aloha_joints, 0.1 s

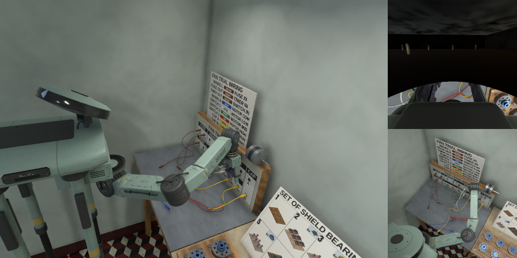R joints 59 107 -76 82 -84 99 -154, 799 -166 131, 19 -9 -98, -1 -100 9, 41. Torso joints 529. Base. Camera 185 -874 867, 40 79 -46, 90 -42 7
[1.023, 1.872, -1.318, 1.429, -1.468, 1.724, -2.689, 0.34, 0.529, 0.000, 0.000, 0.000]

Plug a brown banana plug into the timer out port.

[0.990, 1.962, -1.273, 1.348, -1.411, 1.805, -2.657, 0.34, 0.529, 0.000, 0.000, 0.000]
